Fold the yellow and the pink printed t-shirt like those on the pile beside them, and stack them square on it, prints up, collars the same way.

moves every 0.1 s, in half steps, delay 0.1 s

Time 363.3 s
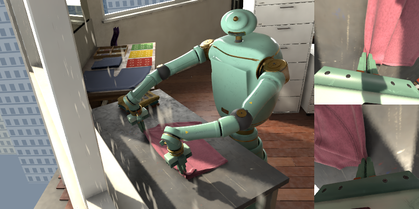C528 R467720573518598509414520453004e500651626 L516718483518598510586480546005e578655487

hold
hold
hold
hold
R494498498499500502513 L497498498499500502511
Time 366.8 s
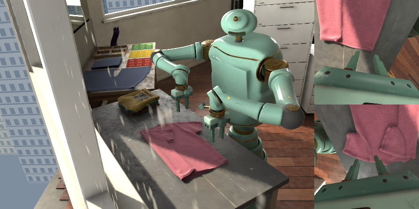C528 R526694579499600500412500452044e494634645 L558692504500600500588500548041e616641463

R563558518 L523558502500500500496
R563558518 L523558502
R563558518500500500497 L522558501
R565560519e514558480 L520558502
R559558517e519560484 L520556502
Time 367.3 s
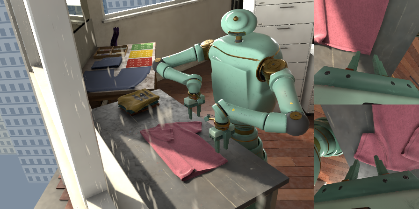C528 R543710584499600500412500452041e496645639 L563709505501600500588500548037e622649464

R536554511 L513554502e519532508
R514548505 L506548502502500501497
R502538501 L502538501
R499526502 L500526500
R500514500 L500512500
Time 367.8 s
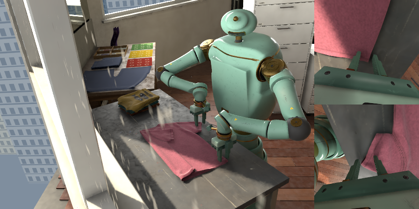C528 R550723586500600500412500452041e500658638 L566721505500600500588500547034e626656466

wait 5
L500504500
L500506500
hold
hold
R500504500501500498493 L502506501500500500496
hold
